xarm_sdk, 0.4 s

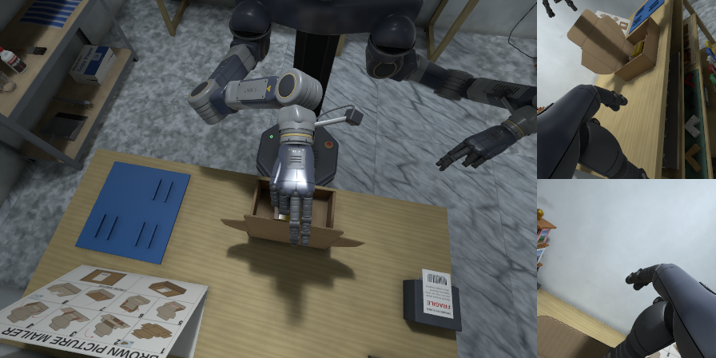R 660 17 1174, 54 12 -84, 84 1 54, 96, tips 15 -12 123, 24 106 124, 6 106 125, -10 41 66, -21 39 60. L 358 463 961, 28 -14 -95, -45 86 -25, 96, tips 15 12 123, 24 -106 124, 6 -106 125, -10 -40 66, -21 -39 60. Base. Camera 795 -12 1668, -38 -9 -92, -18 98 -2
right.set_servo_cartesian([659.6, 17.2, 1174.4, 147.1, -5.6, 94.3])
right.set_gripper_position(850)
right.move_thumb(14.7, -11.8, 123.1)
right.move_index(24.0, 106.2, 124.1)
right.move_middle(6.1, 106.2, 125.3)
right.move_ring(-9.9, 40.5, 66.2)
right.move_little(-21.0, 39.1, 59.9)
left.set_servo_cartesian([358.1, 463.3, 960.9, -165.0, 10.0, -149.9])
left.set_gripper_position(850)
left.move_thumb(15.1, 12.1, 123.0)
left.move_index(23.8, -105.5, 124.4)
left.move_middle(6.3, -106.0, 125.4)
left.move_ring(-9.9, -40.1, 66.0)
left.move_little(-21.3, -39.0, 59.6)
base.move(0.0, 0.0, 0.0)

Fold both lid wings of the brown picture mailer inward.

right.set_servo_cartesian([632.9, -9.6, 1158.8, 157.8, -1.1, 90.9])
right.set_gripper_position(846)
right.move_thumb(14.8, -11.9, 123.3)
right.move_middle(6.1, 106.3, 125.3)
right.move_ring(-10.0, 40.7, 66.1)
right.move_little(-20.7, 39.1, 59.9)
left.set_servo_cartesian([358.1, 463.4, 960.8, -165.1, 10.1, -149.9])
left.move_thumb(15.1, 12.2, 123.2)
left.move_index(23.8, -105.5, 124.5)
left.move_middle(6.3, -106.2, 125.3)
left.move_ring(-9.9, -40.2, 66.8)
left.move_little(-21.0, -39.0, 59.4)
base.move(0.0, -0.1, 0.0)
